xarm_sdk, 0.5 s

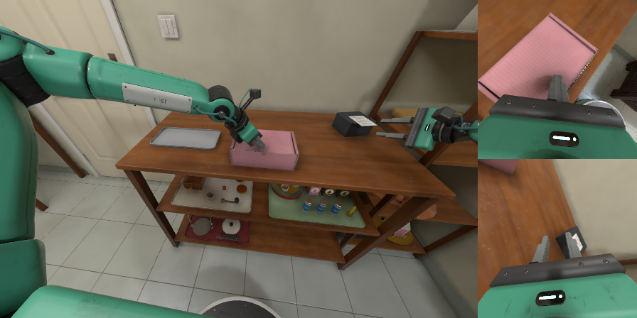R 681 -407 134, 75 52 -40, 56 -18 81, 34. L 597 0 88, 33 -55 -76, -86 -51 -1, 0. Base. Head 8 40. Camera 138 11 402, 76 11 -65, 14 -99 0
right.set_servo_cartesian([680.8, -407.2, 133.9, 116.5, -25.2, 112.8])
right.set_gripper_position(263)
left.set_servo_cartesian([597.0, 0.5, 87.7, -179.6, -40.2, -59.5])
left.set_gripper_position(0)
base.move(0.0, 0.0, 0.0)
head.move(8.1, 40.0)

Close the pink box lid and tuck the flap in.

right.set_servo_cartesian([756.5, -481.7, 108.2, 109.1, -11.3, 122.8])
left.set_servo_cartesian([596.9, -0.4, 85.9, -179.8, -40.1, -59.4])
head.move(8.1, 40.1)
